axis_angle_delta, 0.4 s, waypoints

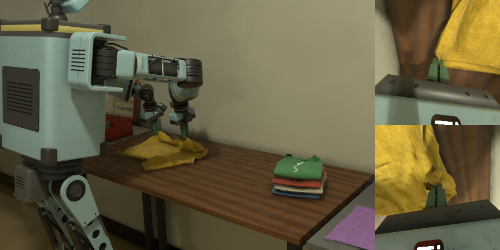R 534 -106 860, 15 0 -99, 98 -14 15, 2. L 585 136 829, 21 -1 -98, -97 11 -21, 3. Base. Camera -857 -1380 1408, 72 65 -26, 66 -75 -5

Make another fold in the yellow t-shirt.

right position: -0.3 0.2 0.0; rotation: 0.18 -0.64 -0.74 1.6; gripper: 0.0
left position: 0.9 0.2 -1.1; rotation: -0.21 -0.05 0.98 6.3; gripper: 0.0
base: 0.0 0.0 0.0
